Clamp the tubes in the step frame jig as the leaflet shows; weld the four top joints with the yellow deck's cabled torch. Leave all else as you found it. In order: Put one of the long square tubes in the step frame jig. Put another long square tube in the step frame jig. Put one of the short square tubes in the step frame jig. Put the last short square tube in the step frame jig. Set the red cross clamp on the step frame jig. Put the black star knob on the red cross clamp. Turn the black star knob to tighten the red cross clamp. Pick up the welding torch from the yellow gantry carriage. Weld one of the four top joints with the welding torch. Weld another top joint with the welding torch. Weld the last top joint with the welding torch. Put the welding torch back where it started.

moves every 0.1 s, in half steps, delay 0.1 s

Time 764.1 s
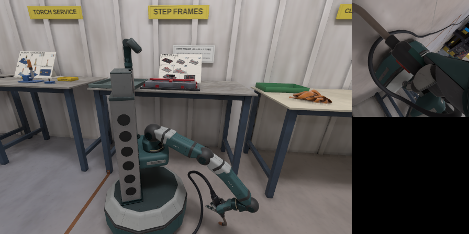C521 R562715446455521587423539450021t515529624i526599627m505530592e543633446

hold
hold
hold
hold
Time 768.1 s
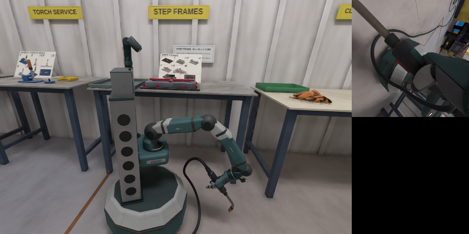C521 R563691465455549575430533436018t515532623i526599627m505531592e547586460

R500456500e500460500
R500452500t501503499e499454502
R502446501t500501500e499448502
R502440501t500498501e497444503
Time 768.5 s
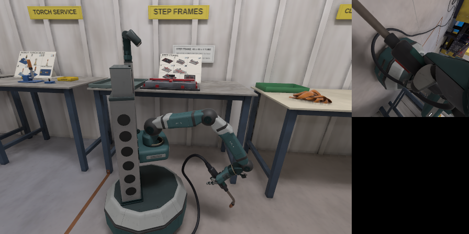C521 R563680465455549575431533436016t516534622i526599627m505531592e546577460

R502434501t499496502e496440502
R500438500t499494502e496444502
R500448500t499494502e499452502
R500454500e500456500
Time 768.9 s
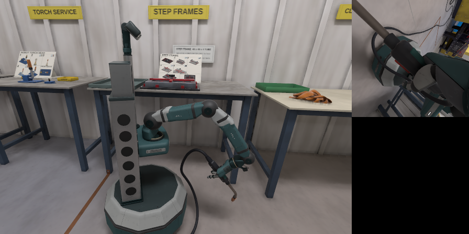C521 R563670464455549575431534436022t515528624i526599627m505531592e546566460

R500450500e500454500
R502448501e499452502
R500448503e500452503
R500450503e500452503
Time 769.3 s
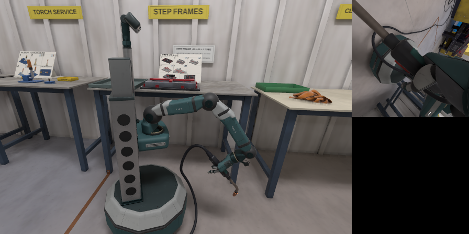C521 R563660465455549575431534436025t515525625i526599627m505531592e546556460

R500448500e499452502
R500450500499500504500e500454500
R500450500e502454501
R500450503e500452503
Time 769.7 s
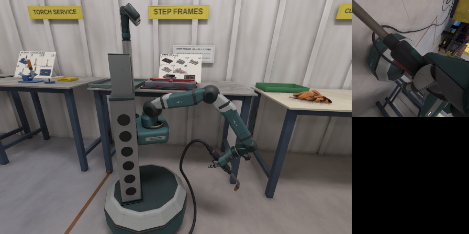C521 R563650464455549575430533436025t515525625i526599627m505531592e546546460

R502446501e499450502
R502446501e499450502
R502450501e499454502
R500450503e500454503
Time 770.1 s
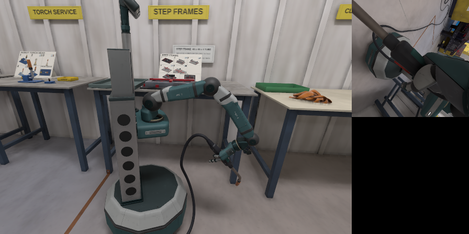C521 R563639464455549575431533436025t515525625i526599627m505532592e546536460

R499450502e499452502
R499448502e499450502
R502448501e499452502
R502448501e500452503
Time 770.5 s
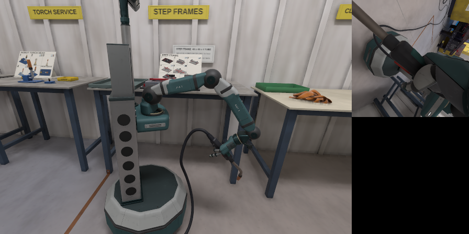C521 R563629464455549575431534436025t515525625i526599627m505532592e546526460

R500448503t501507498e500452503
R500448503e500452503
R500448503t501506498e500454503
R500448503t501505498e500452503
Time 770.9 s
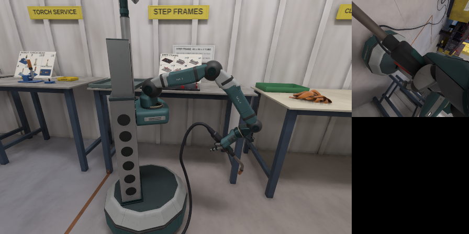C521 R563619464455549575431534436019t516532623i526599627m505532592e546516460

R500448503t500504498e500452503
R502446501e499452502
R502446501e499452502
R500448503498500506500e500454503
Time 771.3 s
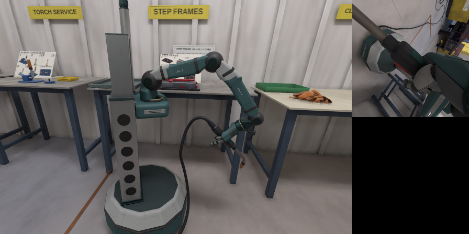C521 R563610464455549575431534436016t516535622i526599627m505532592e546506460

R500450503e500454503
R500450503e500454503
R500452503t499493503e502456501
R500458503t498490504e502460501
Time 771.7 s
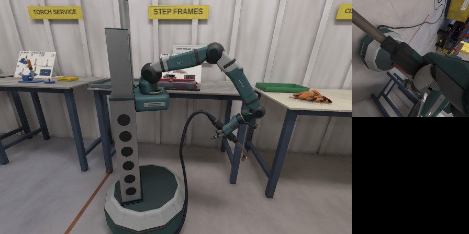C521 R563601464455549575431533436018t515533622i526599627m505532591e546496460

R500466503t499489504e502468501
R500472503
R500478503t501500501e497482503
R500482503t502509499
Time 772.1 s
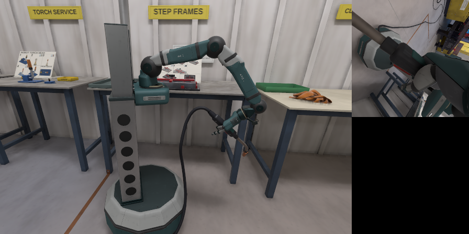C521 R563596464455548575431534436029t513522626i526599627m505532591e546491460

hold
hold
hold
hold
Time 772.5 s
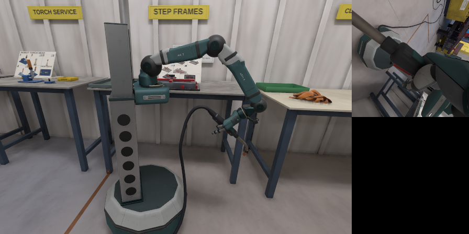C521 R563595464455548575431534436022t515529625i526599627m505532591e546491460

hold
hold
R502492504
R502486504e499490504
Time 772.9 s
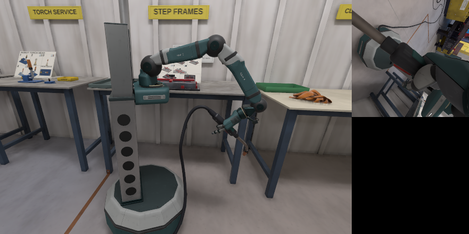C521 R563595464455548575431534436022t514529625i526599627m505532591e546491460

R499480504
R499474504e500476503
R499468504t501500499e501474506
R502460504t500497499e500464503
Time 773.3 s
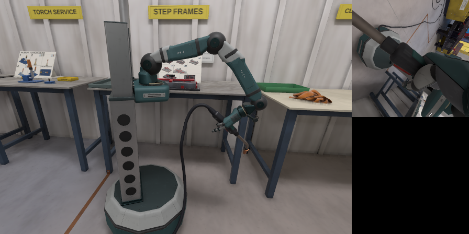C521 R563590464455549575431534436022t514529625i526599627m505532591e546486460

R502456504t500494499e499462504
R502448504t500496499e500454503
R500444503497500507500t501502499e499450504
R500438503t503510498e499446504
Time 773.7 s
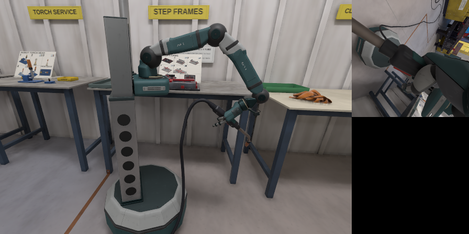C521 R563581464455549575431534436027t514524623i526599627m505533591e546476460

R501436506e498444506
R501440506e498446506
R501446506e501452506
R502448504e502454504
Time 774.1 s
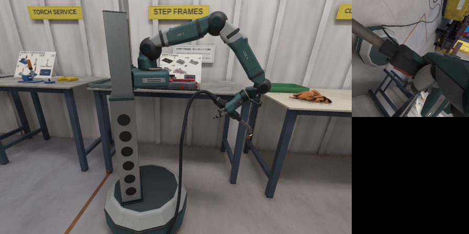C521 R563569464455549575431534436020t516531622i526599627m505533590e546465460

R502448507e502454504
R502448507e501454506
R502448507e501454506
R501446506e502454504
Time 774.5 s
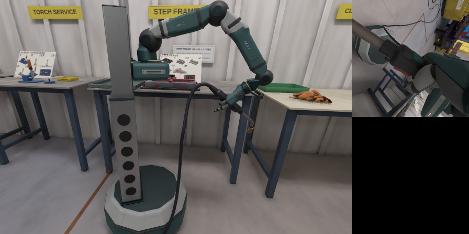C521 R563558464455549575431534436019t515531622i526599627m505533591e546455460

R501446506e501454506
R502446507e501454506
R502446507e502454507
R501446508e502454507
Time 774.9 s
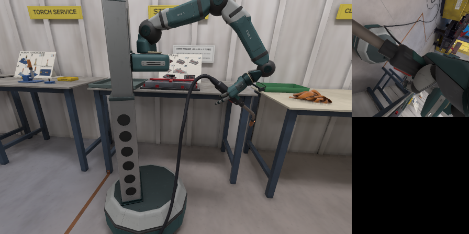C521 R563549464455549575431535437019t515531622i526599627m505533591e546445460

R501448508e502456507
R502448507e502456507
R502446507e502456507
R502446507e502454507
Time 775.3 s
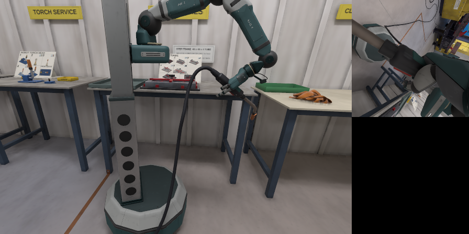C521 R563538464455549575431535437019t515531622i526599627m505533591e546435460

R501446508e502456507
R501446508e502456507
R501446508e502456507
R502448507e502456507
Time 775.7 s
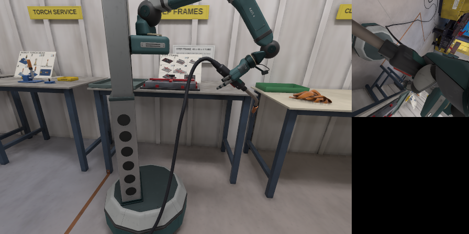C521 R562529464455549575431535437019t515531622i526599627m505533591e546425460

R504448508e502458507
R502446510e502456507
R502448510e502456507
R501448508e502456507
